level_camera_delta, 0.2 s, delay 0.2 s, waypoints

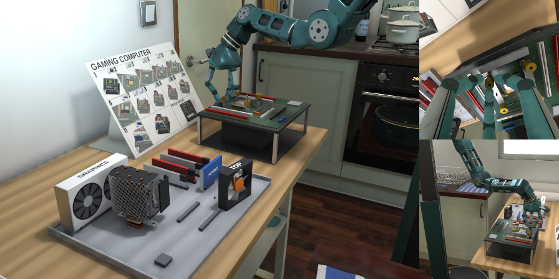R 47 347 1106, 0 100 0, 100 0 5, 24, tips 0 -21 152, 18 10 153, -17 10 152. Base. Camera 488, 0 41 91, 100 0 0

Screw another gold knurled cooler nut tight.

R499499501500444500507t500498500i504503500m498502500 B500500500
